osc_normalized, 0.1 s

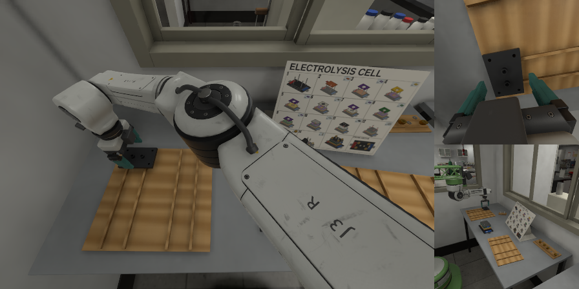R 750 502 70, 0 0 -100, -100 -2 0, 94. Base. Camera 511 197 528, 52 2 -85, 3 -100 0

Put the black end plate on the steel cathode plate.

[0.005, 0.002, -0.036, 0.000, 0.000, 0.000, -1.00, 0.000, 0.000, 0.000]
